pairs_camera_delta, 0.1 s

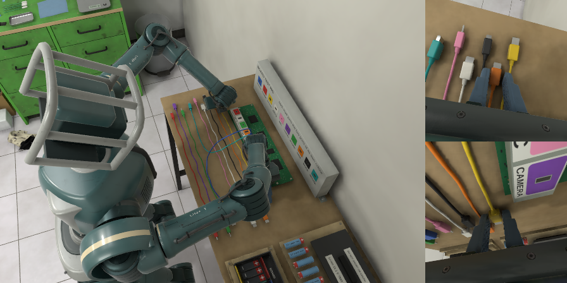R 175 197 1193, 19 91 37, 95 -27 18, 21. L 7 -151 1430, -19 2 98, 94 -27 19, 22. Base. Camera 1112, 0 -57 -82

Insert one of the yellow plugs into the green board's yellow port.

R: position x=+0 y=+0 z=+0 rotation rx=+0.0 ry=-0.2 rz=-0.2 | L: position x=+0 y=+1 z=+1 rotation rx=+0.0 ry=+0.0 rz=+0.1 | base forward=+0 left=+0 turn_left=+0.0
